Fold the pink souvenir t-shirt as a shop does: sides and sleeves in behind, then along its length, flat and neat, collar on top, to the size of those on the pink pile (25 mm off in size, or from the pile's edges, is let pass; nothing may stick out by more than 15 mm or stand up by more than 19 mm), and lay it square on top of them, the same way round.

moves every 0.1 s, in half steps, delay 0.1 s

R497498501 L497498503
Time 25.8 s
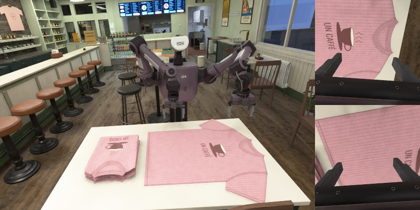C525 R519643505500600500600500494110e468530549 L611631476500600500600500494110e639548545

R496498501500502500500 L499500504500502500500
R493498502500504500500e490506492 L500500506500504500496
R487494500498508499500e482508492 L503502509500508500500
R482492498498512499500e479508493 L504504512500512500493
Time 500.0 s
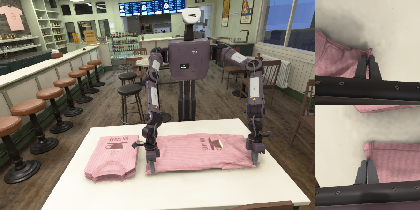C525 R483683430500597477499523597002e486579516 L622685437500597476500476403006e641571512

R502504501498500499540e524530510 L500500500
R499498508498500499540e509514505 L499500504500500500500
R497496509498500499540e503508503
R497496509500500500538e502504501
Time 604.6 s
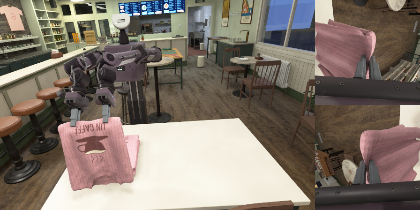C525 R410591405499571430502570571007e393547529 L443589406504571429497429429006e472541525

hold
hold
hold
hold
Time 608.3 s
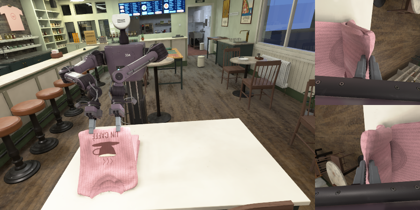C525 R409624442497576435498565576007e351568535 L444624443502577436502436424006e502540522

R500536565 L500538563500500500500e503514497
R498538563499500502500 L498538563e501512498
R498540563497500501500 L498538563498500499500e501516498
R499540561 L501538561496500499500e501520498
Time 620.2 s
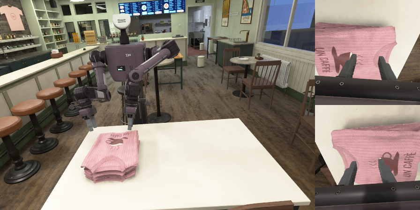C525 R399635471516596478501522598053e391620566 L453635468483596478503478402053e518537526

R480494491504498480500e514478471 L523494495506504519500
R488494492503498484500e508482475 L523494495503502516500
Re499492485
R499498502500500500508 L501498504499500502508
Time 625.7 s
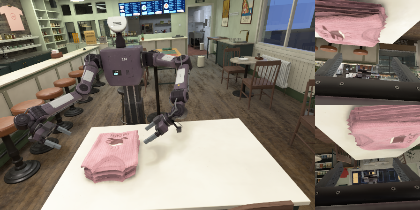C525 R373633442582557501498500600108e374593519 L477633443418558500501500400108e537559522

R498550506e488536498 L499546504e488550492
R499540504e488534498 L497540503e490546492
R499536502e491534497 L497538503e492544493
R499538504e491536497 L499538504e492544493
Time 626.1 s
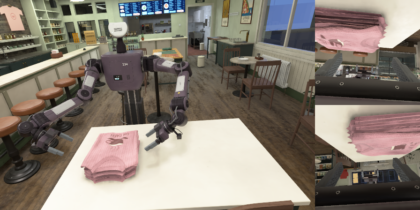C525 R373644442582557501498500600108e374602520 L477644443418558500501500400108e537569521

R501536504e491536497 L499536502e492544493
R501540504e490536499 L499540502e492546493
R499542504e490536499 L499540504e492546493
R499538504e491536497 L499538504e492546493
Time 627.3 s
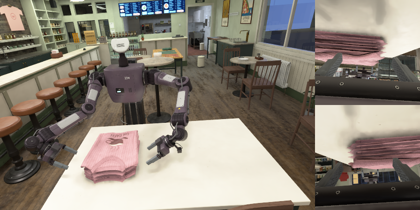C525 R373665442582557501499500600108e374626519 L477665443418558499501500400108e537593522

hold
L499500502
hold
L494496504499500497500
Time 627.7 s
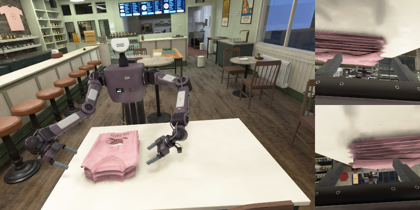C525 R373665442582557501499500600108e374626519 L477665443418558499501500400108e537593522

L489492509499500496500
L484486511500498494500
L479484514499498491492
L473478517497498489500
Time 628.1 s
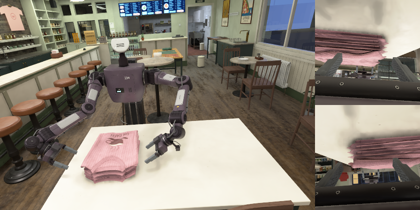C525 R373665442582557501499500600108e374626519 L474664444421561499502500400108e538591522

L468476521498498487486
L460474525497498484500
L458478526496496482493
L457484528498496480500
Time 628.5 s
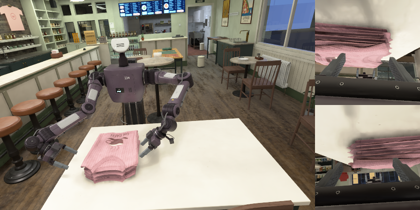C525 R373665442582557501498500600108e374626519 L467659448428569496503497400088e540587525

L456492532498498480496
L453496533496498480500
L453496533494498479495e481476487
L453496535496498480500e476476484
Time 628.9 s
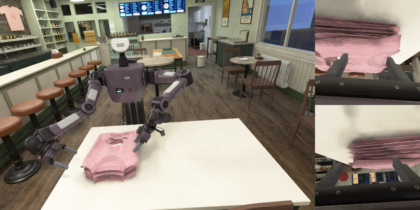C525 R373665442582557501498500600108e374626519 L457657455439579492505494400078e539583525

L450498536496498480496e471480480
L450500536496498480500e468484477
L452498537496498482495e463478477
L453498535496498482500e456478475
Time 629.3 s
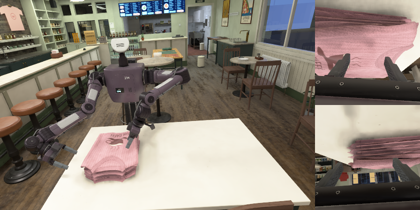C525 R373665442582557501498500600108e374626519 L446657462452587489505490401069e534578521

L454500537494498479496
L456498538494498479500
L459498535496496480496
L462500534496498482500
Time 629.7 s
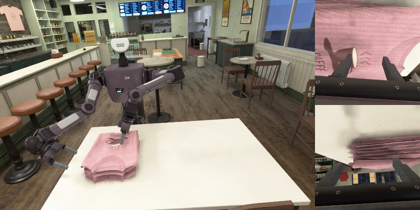C525 R373665442582557501499500600108e374626519 L436657470466593484506485401061e525573517

L465504530496498486500
L472512529
L477520526501500498500
L483524520
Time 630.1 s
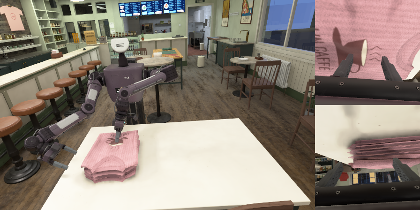C525 R372665442582557501499500600108e374626519 L429659476475595482506483402061e515570512

L487520515
L490514511
L495508509
Le492494499
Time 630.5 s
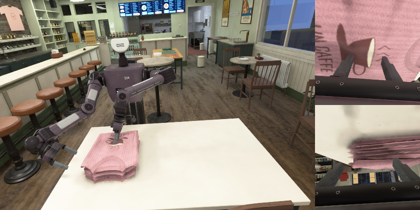C525 R372665442582557501499500600108e374626519 L426663479474595482505483402061e512572511

hold
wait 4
L502500501
hold
hold
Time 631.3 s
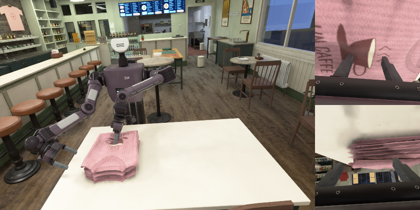C525 R372665442582557501499500600108e374626519 L426664479474595482505483402061e511571511

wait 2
L503502503
L503506503501500498500
L503510503
L501510503
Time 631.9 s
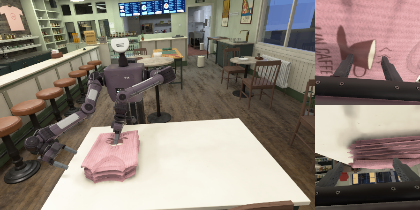C525 R373665442582557501499500600108e374626519 L426665479475595483505484402061e511572511

L501510503
L501510503
L501510503
L501510503
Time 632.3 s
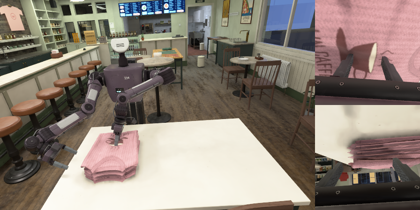C525 R372665442582557501499500600108e374626519 L426667479475595483505484401061e510573510

L499510502
L499510502
L501510503
L501510503
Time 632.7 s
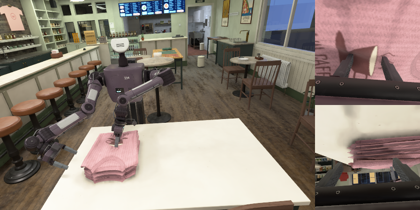C525 R372665442582557501499500600108e374626519 L426670479475595483505484401061e510575510

L501510503
L501498503
hold
hold
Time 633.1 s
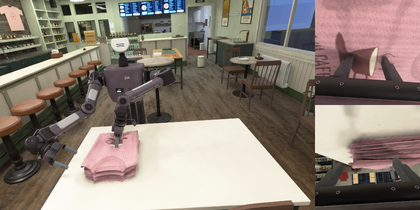C525 R373665442582557501498500600108e374626519 L426670479475595483505484401061e510575509

hold
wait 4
L501500503500500500505
L501496503
L501490503501500496519
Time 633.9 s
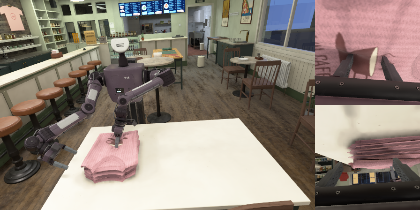C525 R372665442582557501499500600108e374626519 L426670479475595483505484401060e510575509

L504480501504502493500
L508474501505502491528
L511472497508502490500
L512472496508502488509
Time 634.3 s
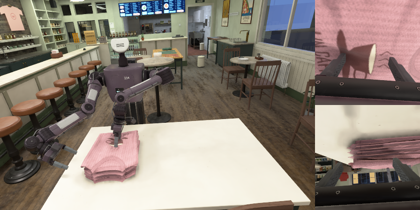C525 R372665442582557501499500600108e374626519 L428666479480597486503487401094e508573510

L513472494505500491500
L513472492504500495506
L518474489
L519478487
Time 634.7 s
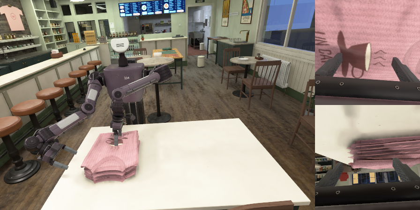C525 R372665442582557501499500600108e374626519 L430660476486599491502491400108e506569510

L515484488
L511488491
hold
hold
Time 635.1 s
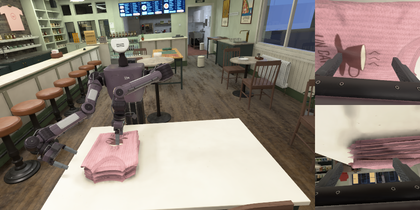C525 R373665442582557501499500600108e374626519 L433657474486599491502491400108e508567511

hold
hold
hold
L501500504
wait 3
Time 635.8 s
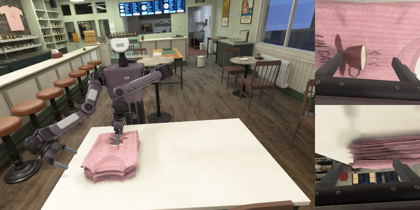C525 R372665442582557501499500600108e374626519 L433657474486599491502491400108e508567511

L502498494
L501498484
L502498473
L502498467e478498495
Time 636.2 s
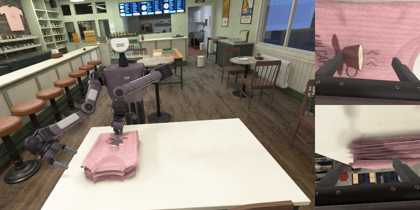C525 R373665442582557501499500600108e374626519 L433657471486599491502491400108e507568511

L501498465
L501498465
L501498471
L502498482
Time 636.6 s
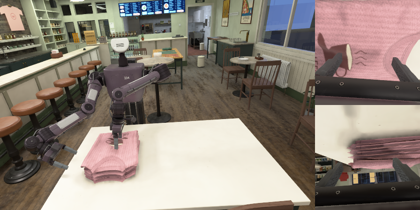C525 R372665442582557501499500600108e374626519 L433657463486599491502491400108e503567510

L503498492
hold
hold
L506498506501500498500
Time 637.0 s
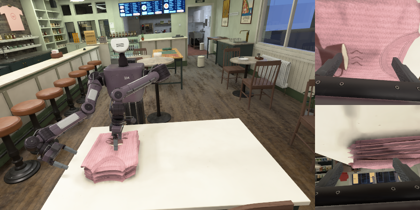C525 R372665442582557501499500600108e374626519 L433657461486599491502491400108e502568510

L511498512501500496492
L518498523499500496500
L525498532499500496484
L530498535500500494500
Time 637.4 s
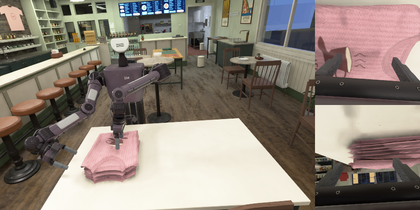C525 R372665442582557501499500600108e374626519 L436657465489599491502491400108e504567510

L534496538500500494476
L534496538500500494500
L532498538501500492490
L532498538501500492500e513486511
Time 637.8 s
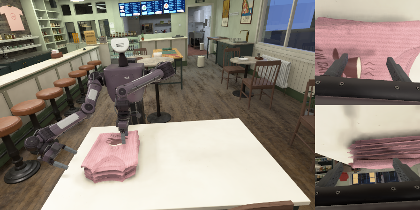C525 R373665442582557501498500600108e374626519 L443657472493599491501491400078e510565512

L532498538500500494493e515488511
L530498535500500494500
L527498532500500494497
L521498526501500496500
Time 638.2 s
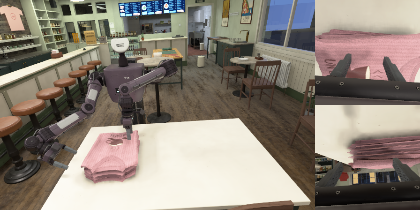C525 R372665442582557501499500600108e374626519 L449656480499600491501491400066e514563515

L513498517501500496500
L506498508
hold
L501498503
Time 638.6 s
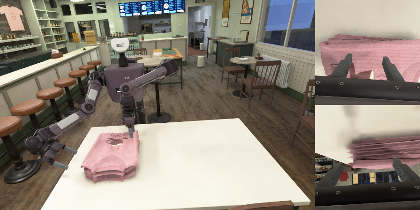C525 R373665442582557501498500600108e374626519 L452656483501600491501491400066e516562516

hold
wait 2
L501500511
L501502521
L502502532
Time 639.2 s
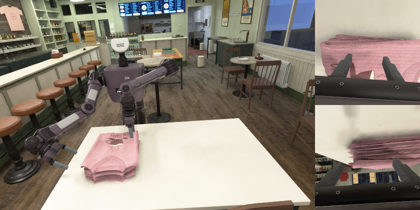C525 R372665442582557501499500600108e374626519 L452656483501600491501491400066e516562516

L504504539499500502500
L503504541
L503504541
L501502534
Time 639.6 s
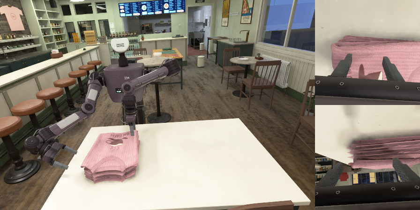C525 R373665442582557501498500600108e374626519 L452657491500600491501491400066e519563517

L500502525
hold
L503500505
hold
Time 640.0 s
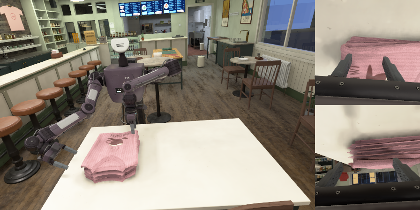C525 R373665442582557501499500600108e374626519 L452658496500600491501491400066e520563518

hold
hold
L499502502
L499508502
L501510503
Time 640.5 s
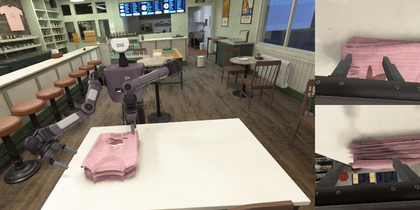C525 R373665442582557501499500600108e374626519 L453658496500600491501491400066e520564518

L501510503
L499510502
L499510502e493500496
L499510502
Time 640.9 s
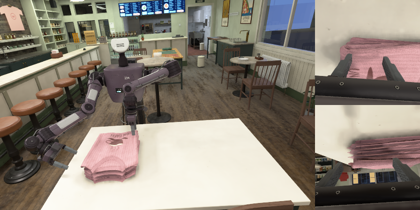C525 R373665442582557501499500600108e374626519 L453661496500600491501491400066e520565517

L501510503
L501510503
L501510503
L499510502
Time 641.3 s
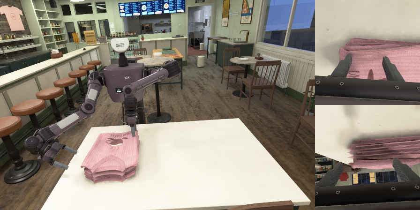C525 R373665442582557501498500600108e374626519 L453663496500600491501491400066e519565516

L499510502
L501510503
L501510503
L501510503
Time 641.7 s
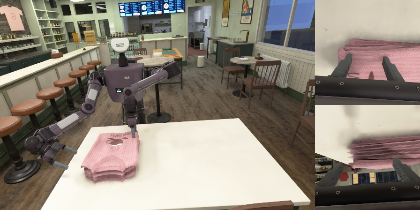C525 R373665442582557501499500600108e374626519 L453666496500600491501491400066e519567515

L501510503
L501510503
L501510503
L499510502
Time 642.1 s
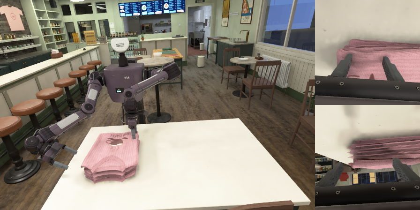C525 R373665442582557501499500600108e374626519 L453668496500600491501491400066e519568515

L499510502
L501510503
L501512503
L501512503
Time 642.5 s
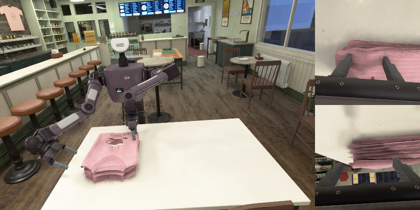C525 R373665442582557501499500600108e374626519 L453670496500600491501491400066e518569514

L501498503
hold
hold
hold
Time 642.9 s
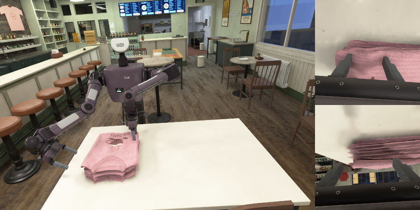C525 R373665442582557501498500600108e374626519 L453670496500600492501492400066e518569514

hold
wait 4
L500504500
hold
L501504503
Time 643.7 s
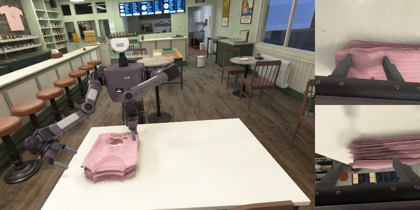C525 R373665442582557501499500600108e374626519 L452671496500600491501491400066e518570514

L502506501
hold
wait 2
L502506501
hold
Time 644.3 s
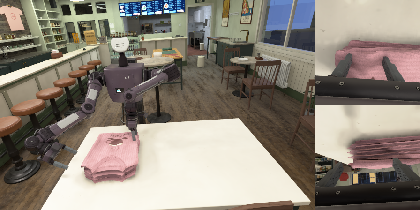C525 R373665442582557501499500600108e374626519 L453671496500600492500492400066e518570514

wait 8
L502498501
L502488501
L502476501
L499464502
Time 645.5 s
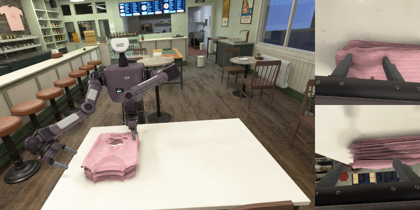C525 R372665442582557501499500600108e374626519 L453669496500600492501492400066e518569514

L501458503
L499460502
L501468503498498499500
L501476503
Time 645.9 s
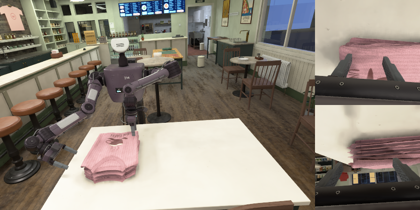C525 R373665442582557501499500600108e374626519 L453661496500600491501491400066e520566516

hold
hold
hold
L502498494
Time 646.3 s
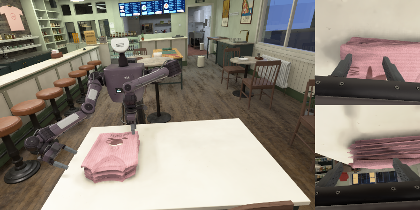C525 R373665442582557501499500600108e374626519 L453659496500600490501490400066e520564517

L504498487502500501500
L506498475
L511498461503500499500e492498497
L513496454504500499500e491496497
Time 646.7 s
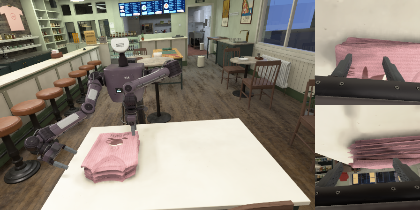C525 R373665442582557501499500600108e374626519 L454659491500600492501492400066e521565517

L513496447504502501497
L514498446504502501500
L514498446503500499500
L514496446503500499500
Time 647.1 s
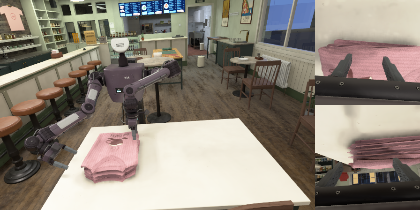C525 R373665442582557501499500600108e374626519 L457658479500600495501495400065e519565516

L514496446504500501500
L514496446504500501500
L513496447503500499500
L511496453503500499500e466502487
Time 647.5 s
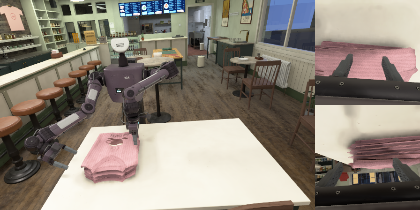C525 R373665442582557501499500600108e374626519 L460658467500600499501499400063e515566514

L511496459502500501497e468500489
L508496471
L506496483500500500497
L504498493500500500497
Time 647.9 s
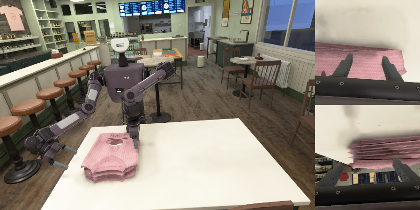C525 R372665442582557501499500600108e374626519 L461657458500600500500500400063e510566513

hold
hold
hold
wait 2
L502500494
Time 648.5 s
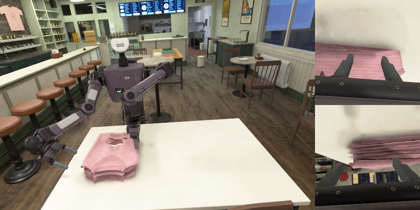C525 R373665442582557501499500600108e374626519 L462657458500600500500500400060e509566512

L503500484
L504502474
L506502468
L507502465
